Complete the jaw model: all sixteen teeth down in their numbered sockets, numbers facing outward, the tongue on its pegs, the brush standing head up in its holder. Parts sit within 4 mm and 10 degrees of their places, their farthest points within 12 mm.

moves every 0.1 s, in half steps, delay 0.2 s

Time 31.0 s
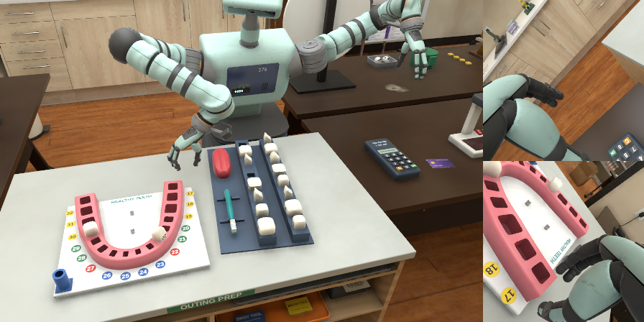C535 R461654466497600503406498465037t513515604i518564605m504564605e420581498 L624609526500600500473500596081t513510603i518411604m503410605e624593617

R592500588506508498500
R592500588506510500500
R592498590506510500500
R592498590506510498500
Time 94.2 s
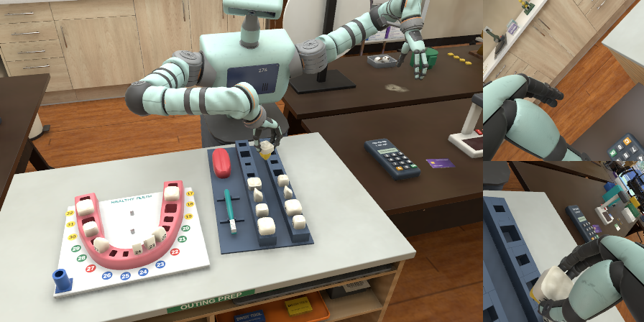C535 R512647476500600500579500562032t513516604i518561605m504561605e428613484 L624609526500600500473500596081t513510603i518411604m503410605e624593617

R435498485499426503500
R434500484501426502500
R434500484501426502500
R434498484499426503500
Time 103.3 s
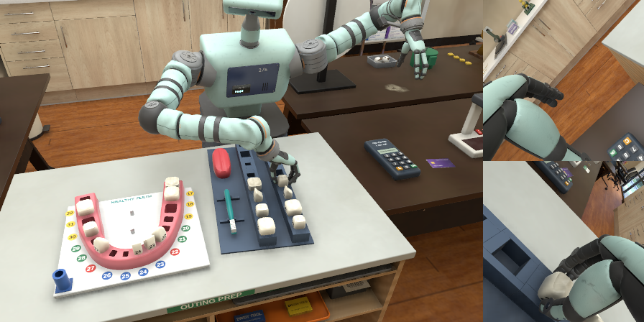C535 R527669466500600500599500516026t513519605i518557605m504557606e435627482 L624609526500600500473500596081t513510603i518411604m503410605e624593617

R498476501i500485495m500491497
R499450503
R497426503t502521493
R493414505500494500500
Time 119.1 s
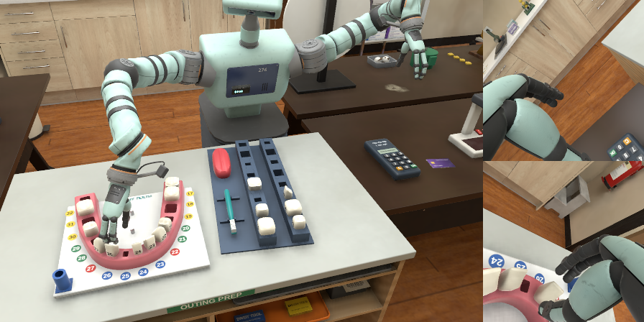C535 R431655400491600501470498405035t512515604i517563606m503563605e415599492 L624609526500600500473500596081t513510603i518411604m503410605e625594617

R606498557497534491500
R607498559497534491500
R607498559497536491500
R607498559497536491500
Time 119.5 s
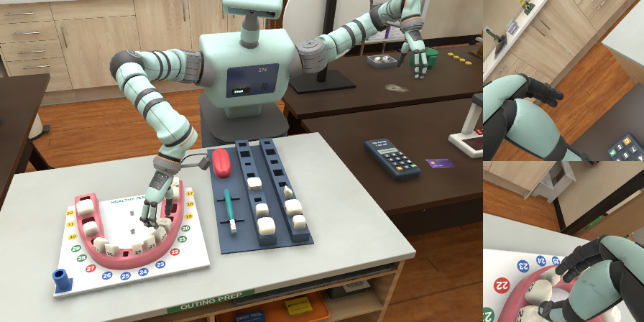C535 R453655412498600498447498415035t512515604i517563606m503563605e421593491 L624609526500600500473500596081t513510603i518411604m503410605e625594617

R609496558495534491500
R607498559493534494500
R607498559493534494500
R606498557493534494500
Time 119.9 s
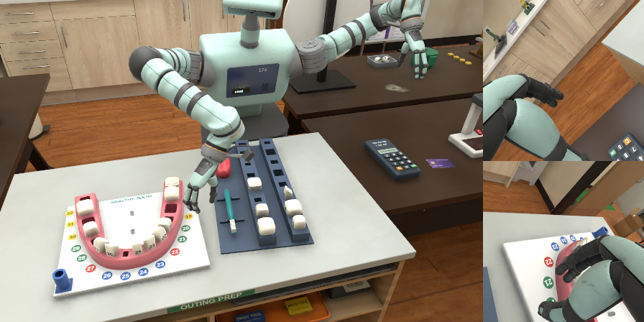C535 R477655425504600494426499432035t512515604i517563606m503563605e436590488 L624609526500600500473500596081t513510603i518411604m503410605e625594617

R606498557492534495500
R604498558492534495500
R604498558492534495500
R599498555492532495500
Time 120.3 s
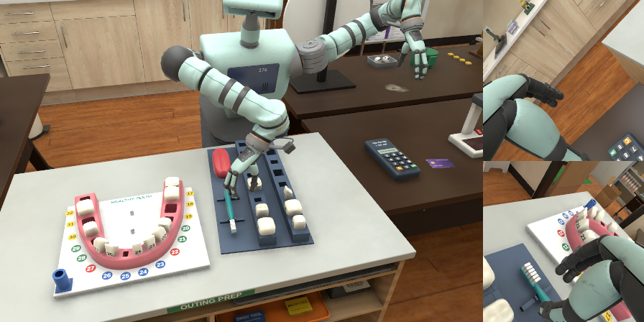C535 R502655437506599486411499454035t512515604i517563606m503563605e458589488 L624609526500600500473500596081t513510603i518411604m503410605e625594617

R584502548492528496500
R565508538493522498500
R541514524495512498500
R517516513499506498500
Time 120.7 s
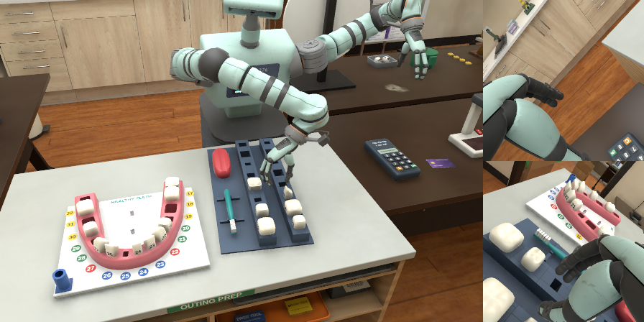C535 R524655449504598479402499478035t512515604i517563606m503563605e480593494 L624609526500600500473500596081t513510603i518411604m503410605e625594616

R502508506
hold
R496498501
hold
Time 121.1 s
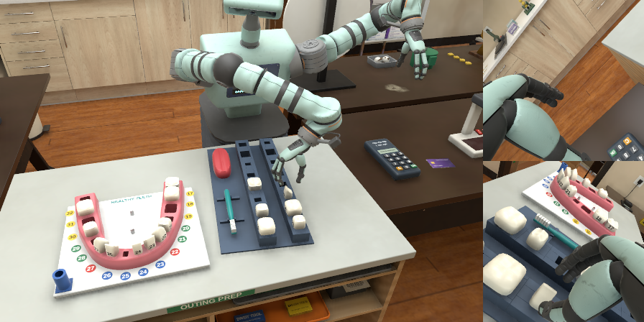C535 R530658452503597477401500485035t512515604i517563606m503563605e487597496 L624609526500600500473500596081t513510603i518411604m503410605e625594616

hold
hold
R496496499
R494496500
hold
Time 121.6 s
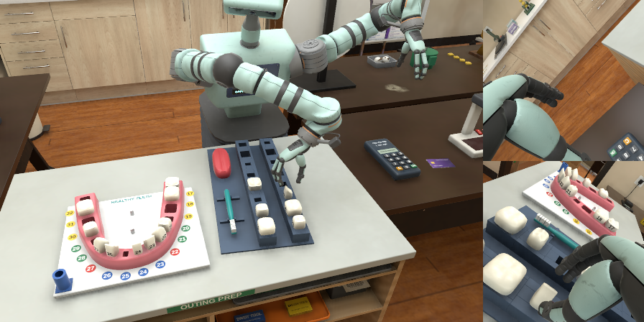C535 R530659452503597477401500484035t512515604i517563606m503563605e487597496 L624609526500600500473500596081t513510603i518411604m503410605e625594616

R496498501
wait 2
R496510501497500499500
R496524501t500503500i500496500m500497500
R496534499t500505500i500494500m500495500
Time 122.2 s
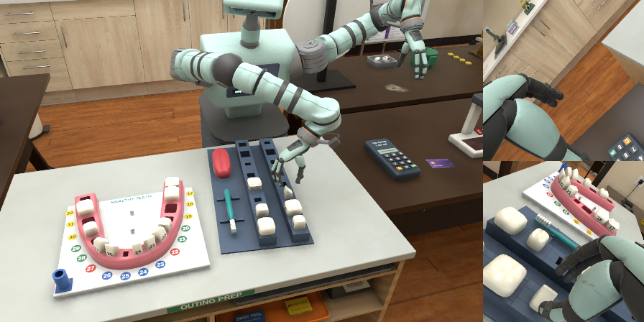C535 R530659452503597477401500484035t512515604i517563606m503563605e487597496 L624609526500600500473500596081t513510603i518411604m503410605e625594616

R497538499i500494500m500495500
R498530501t500504500i500494500m500495500
R497518503t500504500i500494500m500495500
Ri500494500m500495500
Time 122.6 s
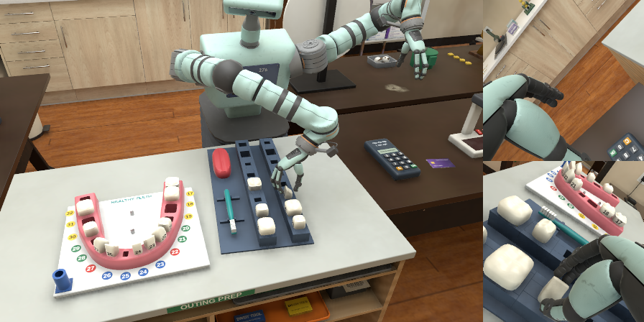C535 R530666451504597476401500484027t513519604i517558606m503559605e487602495 L624609526500600500473500596081t513510603i518411604m503410605e625594616

Rt500504500i500494500m500495500
Rt500499500i500499499m500495500
R498498501t500501500i500497499m500499500
Rt501507498i500494498m500498499
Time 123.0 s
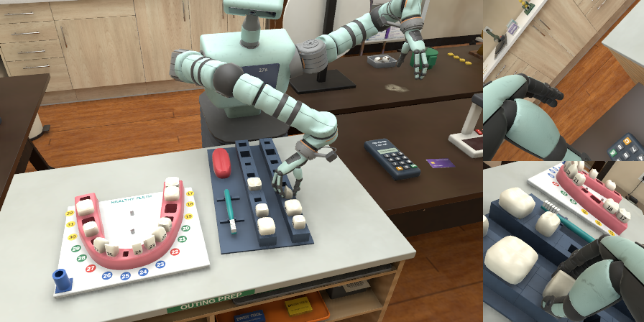C535 R529669451504597476401500484019t513522605i517553606m503554606e487603494 L624609526500600500473500596081t513510603i518411604m503410605e625594616

Rt501514496i500490497m500497498
Rt502518495i499488496m500495498
R497488503i499488496
R497474503m501494498
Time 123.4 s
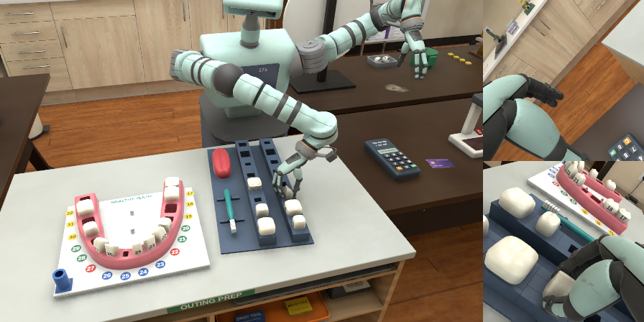C535 R530669451504597476401500484017t513522604i518551605m503553605e487604495 L624609526500600500473500596081t513510603i518411604m503410605e625594616

R497446503
R494422502
R486414503500508500500
R476420504500518500500
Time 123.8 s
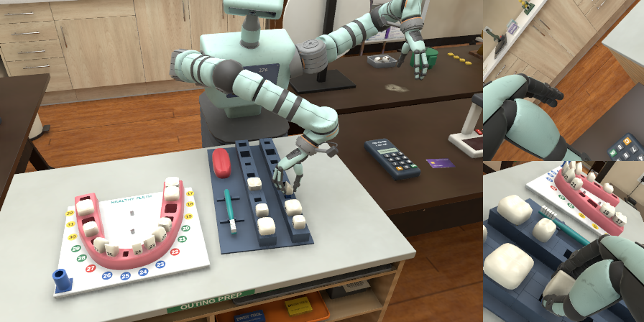C535 R530663451504597476401500484016t513523604i517551606m504552605e487599495 L624609526500600500473500596081t513510603i518411604m503410605e625594616

R455448506500536500500
R437474508500554500500
R427490510500566500500
R424498513500574500500e466508478
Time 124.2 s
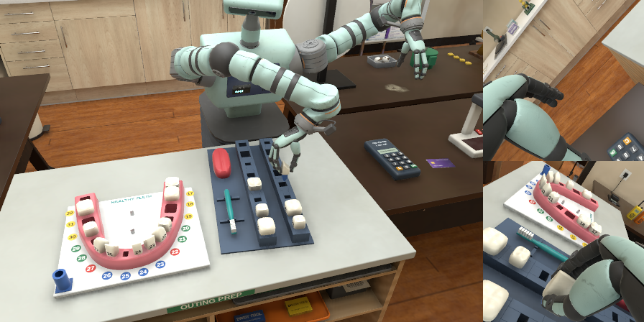C535 R524648452500597475400500499016t513523604i517551606m504552605e484590497 L624609526500600500473500596081t513510603i518411604m503410605e625594616

R425500517500576500500e463512475
R430500517500578500500e461514474
R437500514503578501500e463512481
R443500514503576501500e463512481
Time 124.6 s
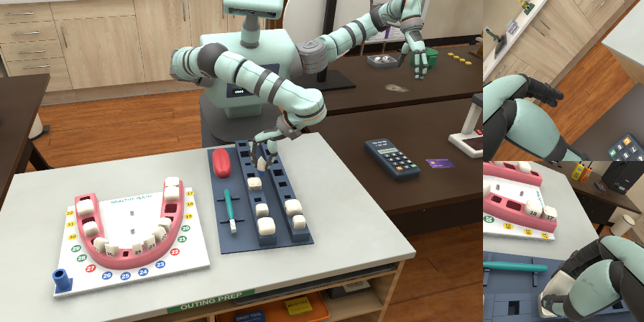C535 R508646454488597478414501551016t513523604i517551606m504552605e476589493 L624609526500600500473500596081t513510603i518411604m503410605e625594616

R450500510500576500500
R455498506500576500500
R458498502502576499500e444522482
R463498499502576499500
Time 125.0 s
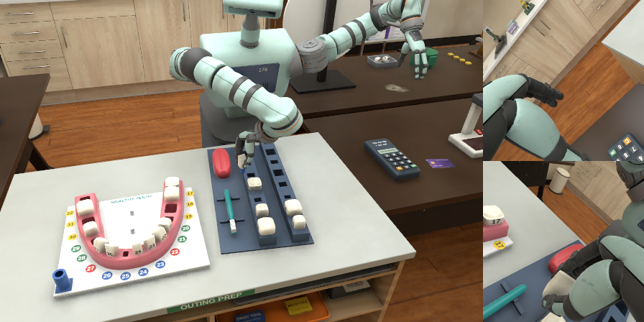C535 R496647457478597489457501590016t513523604i517551606m504552605e465591489 L624609526500600500473500596081t513510603i518411604m503410605e625593617

R468498495500576500500
R470498488500576500500
R472500481500576500500
R471500474500576500500
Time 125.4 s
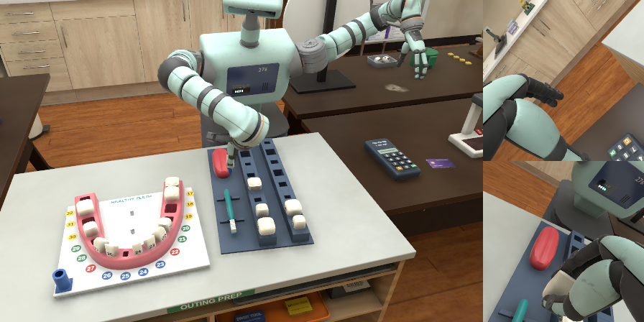C535 R488646456476597503514501599016t513523604i517551606m504552605e450597485 L624609526500600500473500596081t513510603i518411604m503410605e625593617

R471498468500576500500
R470496464500576500500
R468496459500576500500
R466498453499576498500
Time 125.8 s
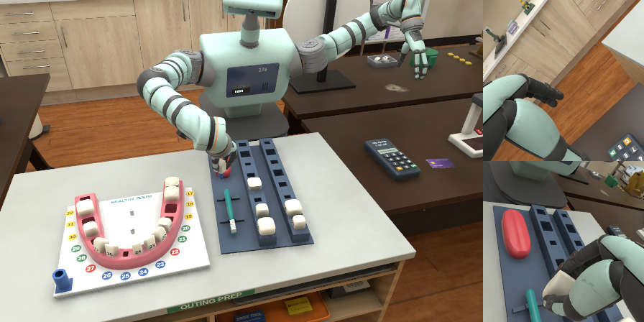C535 R483647450482597516567501574016t513523604i517551606m504552605e436604484 L624609526500600500473500596081t513510603i518411604m503410605e625593617

R461498446499576498500
R457498441500576500500
R454498438500576500500
R449498436500576500500
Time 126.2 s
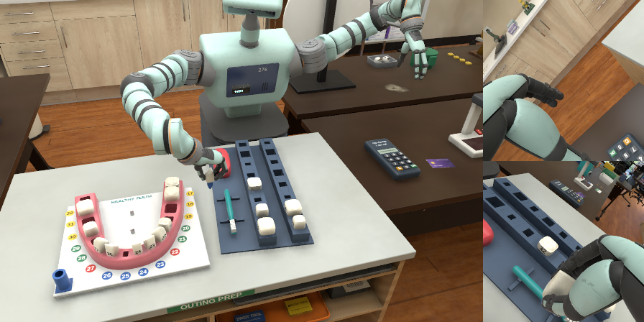C535 R476647440494597523597500525016t513523604i517551606m504552605e424608486 L624609526500600500473500596081t513510603i518411604m503410605e625593617

R442496434500576500500
R435498432498576501500
R430498432498576501500
R426498431498576501500
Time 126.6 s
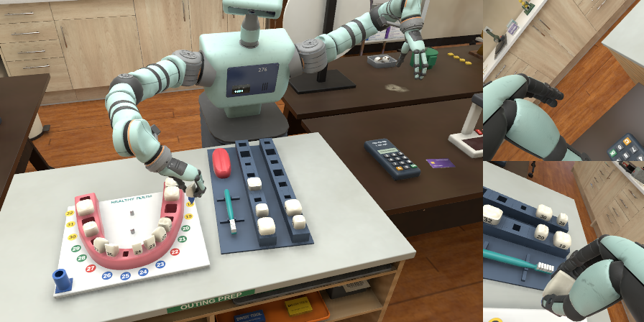C535 R465647425508597524594500467016t513523604i517551606m504552605e416610489 L624609526500600500473500596081t513510603i518411604m503410605e625593617

R418498434498576501500
R413498438498574501500
R413498442499570503500
R421498452499564503500
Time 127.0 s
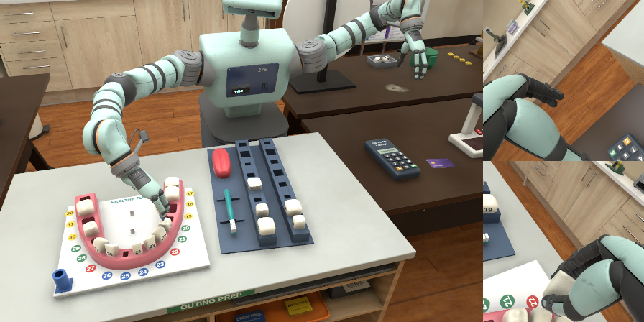C535 R449647409520597515560500420016t513523604i517551606m504552605e411610491 L624609526500600500473500596081t513510603i518411604m503410605e625593617

R442502468499548503500
R463508481499530503500
R482514492499514503500
R494516500
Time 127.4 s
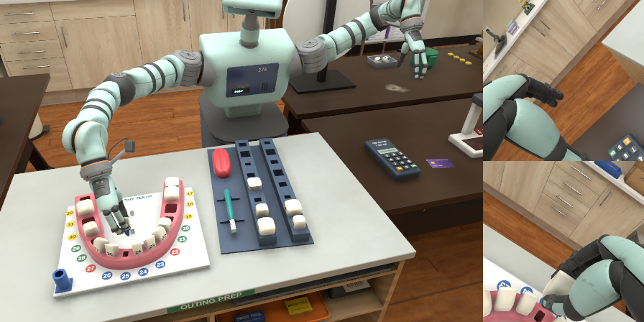C535 R432647397525597504518500402016t513523604i517551606m504552605e411610491 L624609526500600500473500596081t513510603i518411604m503410605e625593617

hold
R499500504500500500500
hold
hold
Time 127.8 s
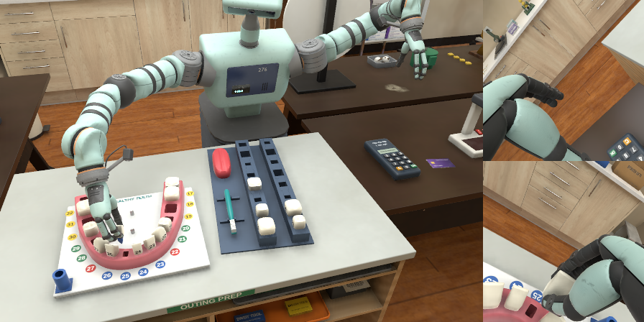C535 R430650396524597502511499401016t513523604i517551606m504552605e411611491 L624609526500600500473500596081t513510603i518411604m503410605e625593617

hold
hold
R503496503
R504496505
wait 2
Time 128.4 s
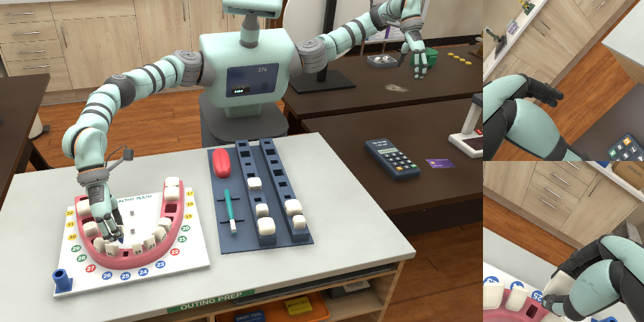C535 R430650396524597502511500401016t513523604i517551606m504552605e411611491 L624609526500600500473500596081t513510603i518411604m503410605e625593617

hold
R499506504500502500500
R499518504499504498500
R499530504
R499538503
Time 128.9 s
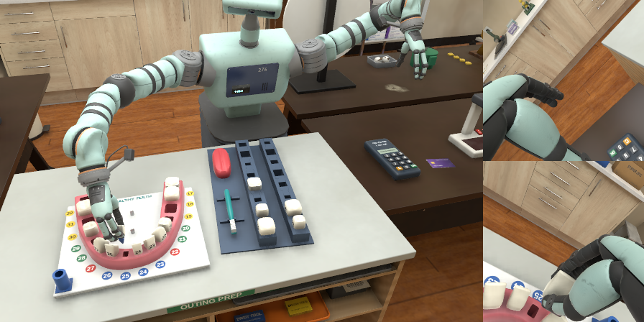C535 R430651396524597502511500401016t513523604i517551606m504552605e410611491 L624609526500600500473500596081t513510603i518411604m503410605e625593617

R501542502
R501542504
R499534504
R499524504
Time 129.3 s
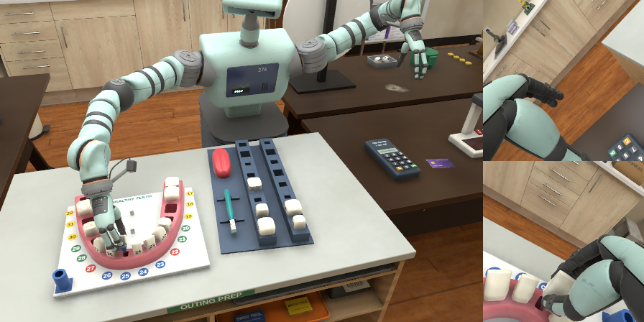C535 R430660396525597502510499400016t513523604i517551606m504552605e409615492 L624609526500600500473500596081t513510603i518411604m503410605e625593617

R499520504
R501514502
R501508502
hold
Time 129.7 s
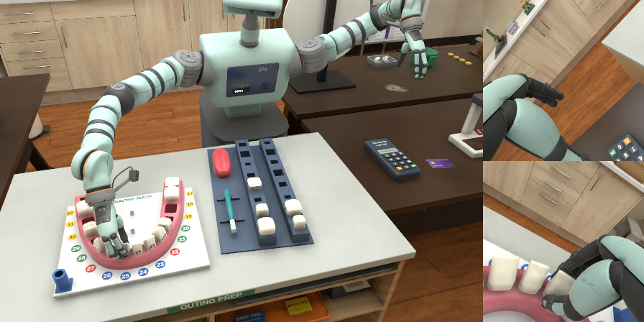C535 R430666396525597501510499400016t513523604i517551606m504552605e409618492 L624609526500600500473500596081t513510603i518411604m503410605e625593617

hold
Rt501512496i500491497m500496498
Rt500504499i500497499m500499499
R501498502t500499500i500501500m500501500
R501494502t500499500m500501500
R499486504t500499500i500502500m500502500
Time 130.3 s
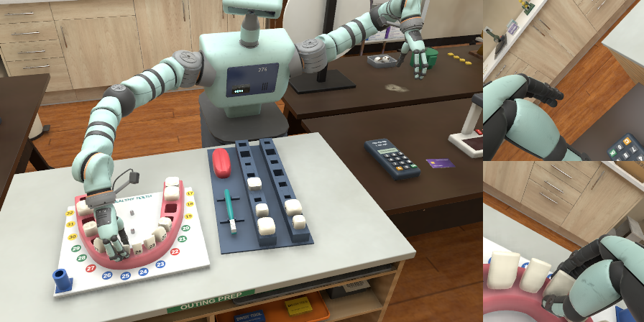C535 R430667396525597502510499400017t513522604i518552606m504553605e409619491 L624609526500600500473500596081t513510603i518411604m503410605e625593617

R499476504t500498500i500503500m500503500
R501454504t500495500i500507500m500507500
R503440503t500494500i500509500m500507500
R514452510500494500500t500497500
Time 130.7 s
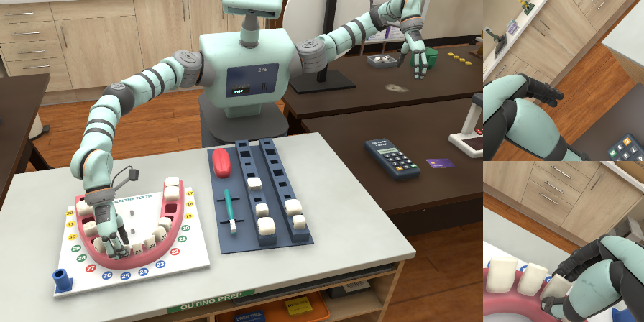C535 R430663396525597502510499400022t513520604i518554606m504555605e409617492 L624609526500600500473500596081t513510603i518411604m503410605e625593617

R528472518499484503500t500501500i500503500m500502500
R552486526498468505500t500496500i500506500m500506500
R577494536498454507500t500494500i500506500m500507500
R595496544498446507500
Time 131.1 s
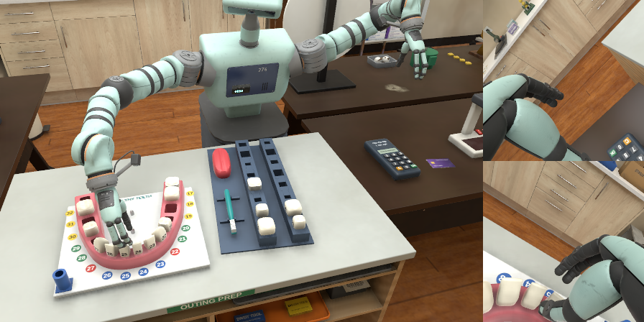C535 R435655398523597503519499402033t513517604i518562606m504561605e409613492 L624609526500600500473500596081t513510603i518411604m503410605e625593617

R606496551496440508500
R609496554496438508500
R611496553496436506500
R611496553494436507500
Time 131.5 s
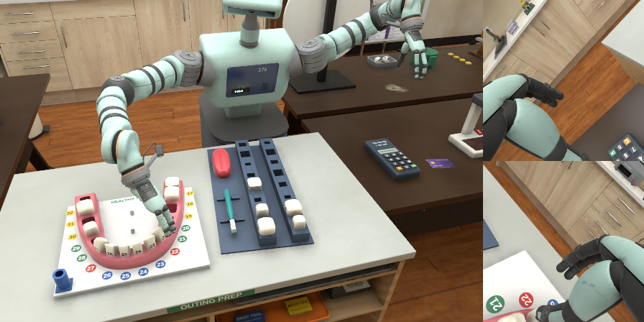C535 R456655408514599509558499418045t512511604i518568606m504568605e410612492 L624609526500600500473500596081t513510603i518411604m503410605e625593617

R609496554493438505500
R607496553492438503500
R607496553491436503500
R605496553491438503500
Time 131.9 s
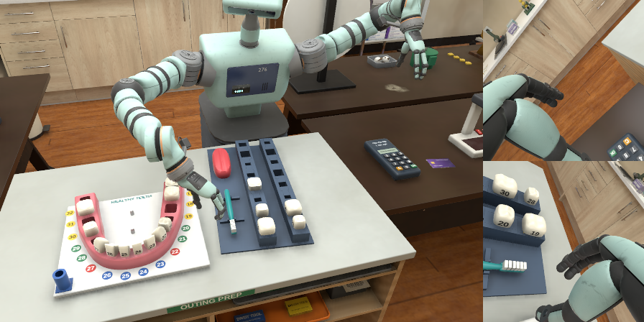C535 R481655419505600508589499455045t512510604i518568606m504568605e418612488 L624609526500600500473500596081t513510603i518411604m503410605e625593617

R600498551492442501500
R584504544494450500500
R565510534496462499500
R540514522496478499500
